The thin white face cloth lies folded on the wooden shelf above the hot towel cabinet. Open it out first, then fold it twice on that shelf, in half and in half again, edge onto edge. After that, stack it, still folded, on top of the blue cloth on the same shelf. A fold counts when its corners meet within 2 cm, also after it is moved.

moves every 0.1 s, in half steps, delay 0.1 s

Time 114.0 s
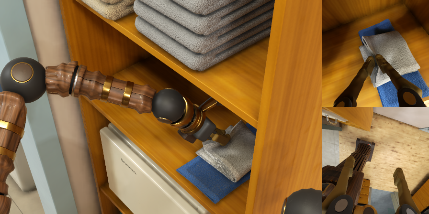C542 R543685336500600500563500422100e510611265 L531710449560576527549492413003e420649432

hold
hold
hold
hold
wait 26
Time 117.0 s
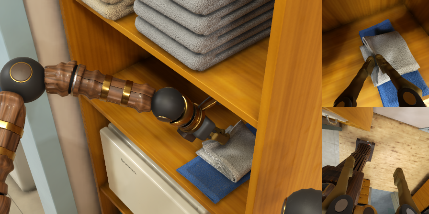C542 R543685336500600500563500422100e510611265 L531710449560576527549492413003e420649432

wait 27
L488498496500492500500
L480498494500484500500
L474500493500478500500
L474502493500476500500
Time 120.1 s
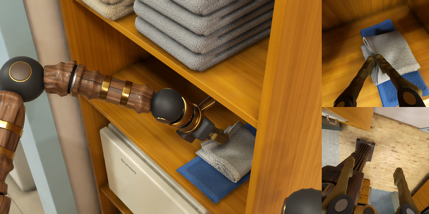C542 R543685336500600500563500422100e510611265 L529710449558576530554492417003e420648432

L480508494
L488514496
hold
hold
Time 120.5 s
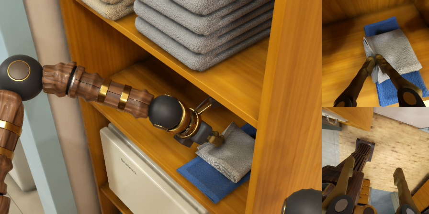C542 R543685336500600500563500422100e510611265 L527711449556576535560492421003e420647431

hold
hold
hold
hold
L495500496
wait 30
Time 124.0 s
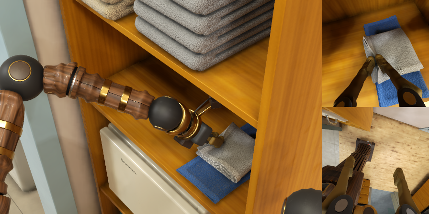C542 R543685336500600500563500422100e510611265 L527712448556576535560492421003e420647431

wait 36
L493498500500502500500
L489498505500504500537
L484498513
L479498519
L475496523
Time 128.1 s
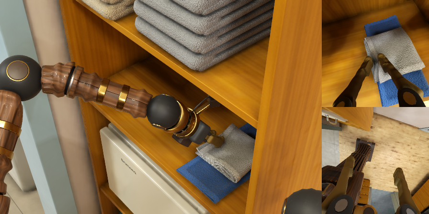C542 R543685336500600500563500422100e510611265 L526712450556576534559492420022e419648432

L475492523
L470486527
L469476530
L474458519
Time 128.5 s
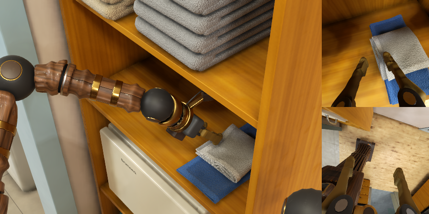C542 R543685336500600500563500422100e510611265 L522710455556576533559492420040e413649433

L483440504503500501500
L483434473506502501500
L475436447508504502500
L465448423511506502500
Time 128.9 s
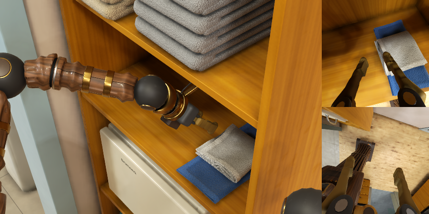C542 R543685336500600500563500422100e510611265 L520702455556575534558493419040e411647432

L457456416514506503500
L464472433
L478484459506504501500
hold
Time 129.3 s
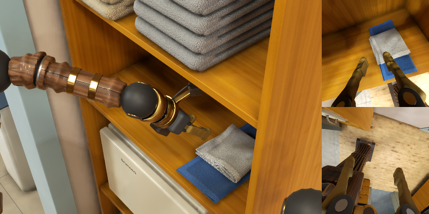C542 R543685336500600500563500422100e510611265 L515696443557573537556499417040e406641429

hold
hold
hold
hold
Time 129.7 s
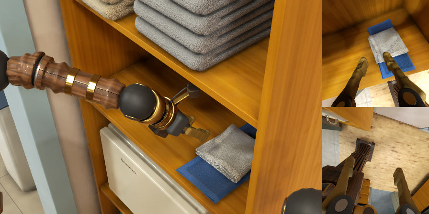C542 R543685336500600500563500422100e510611265 L515695442557573537555499417040e405641429

hold
L466494484498502504513
L437490472495504508527
L409484459495504510500
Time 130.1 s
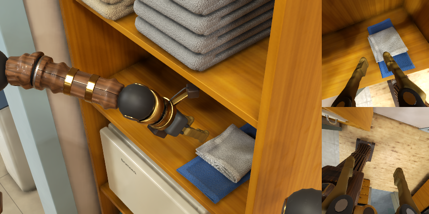C542 R543685336500600500563500422100e510611265 L513695442557574536555499416045e404641429

L398482456495506510528
L397484455493506512500
L404486458492506510500
L429490467494504509500
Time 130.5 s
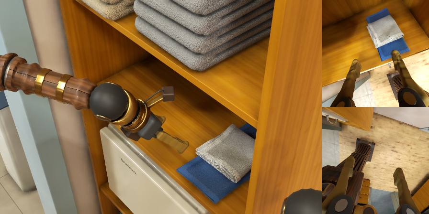C542 R543685336500600500563500422100e510611265 L496693435553578532552499415080e389643429

L455492479
hold
hold
hold
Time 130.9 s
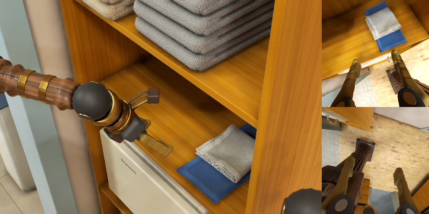C542 R543685336500600500563500422100e510611265 L491692432552580530551499414080e385644428

hold
hold
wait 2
L496496498
hold
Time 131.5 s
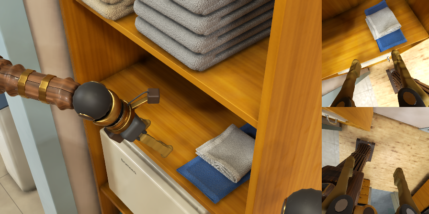C542 R543685336500600500563500422100e510611265 L491692432552580530551499414080e385644428

hold
hold
hold
hold
hold
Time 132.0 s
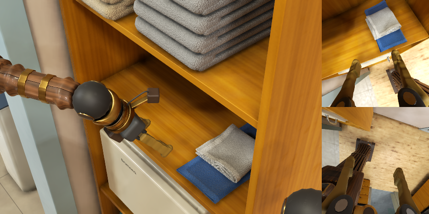C542 R543685336500600500563500422100e510611265 L491692432552580530551499414080e385644428

hold
hold
hold
hold
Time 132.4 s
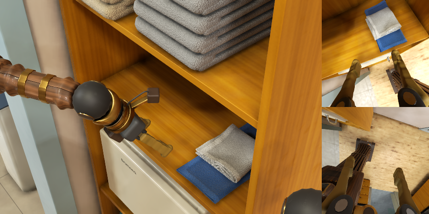C542 R543685336500600500563500422100e510611265 L491692432552580530551499414080e385644428

done
